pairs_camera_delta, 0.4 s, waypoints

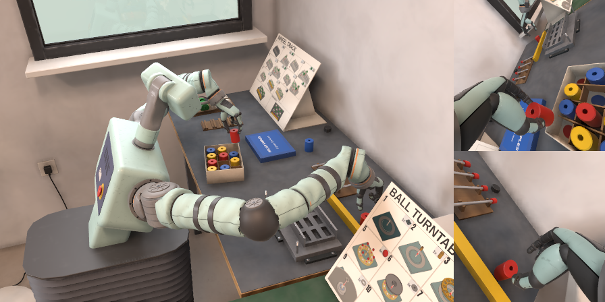R 391 145 1206, 5 85 53, 88 -29 37, 28, tips 12 11 104, 12 68 106, 5 36 62. L 25 -71 1538, 15 86 48, -88 -10 46, 16, tips 13 -19 104, 12 -58 105, 6 -37 53. Base. Camera 1648, -6 -85 -53

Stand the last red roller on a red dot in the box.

R: position x=+1 y=+5 z=+2 rotation rx=-0.1 ry=+0.5 rz=-0.3 grip=+1 thumb thumb_x=+0 thumb_y=+0 thumb_z=+0 index index_x=+0 index_y=+0 index_z=+0 middle middle_x=+0 middle_y=+0 middle_z=+0 | L: position x=-1 y=+70 z=-90 rotation rx=+0.4 ry=+10.9 rz=+5.9 grip=-15 thumb thumb_x=+0 thumb_y=-12 thumb_z=-3 index index_x=+1 index_y=+10 index_z=-2 middle middle_x=+0 middle_y=-1 middle_z=-1 | base forward=+0 left=+0 turn_left=+0.0
